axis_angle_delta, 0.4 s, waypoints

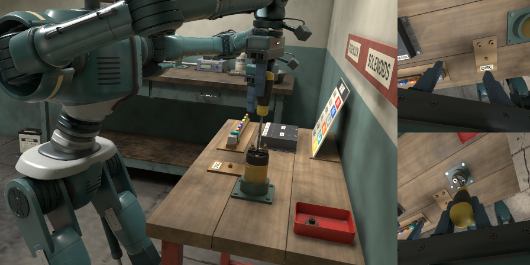R 457 77 271, 0 1 -100, -6 -100 -1, 29. L 387 289 183, -1 0 -100, -22 -98 0, 74. Base. Camera 705 -766 428, -41 86 -30, 89 45 6

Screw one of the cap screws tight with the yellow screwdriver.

right position: 0.2 0.2 -0.3; rotation: 0.00 0.01 -1.00 50.0; gripper: 0.0
left position: 0.1 0.0 0.0
base: 0.0 0.0 0.0
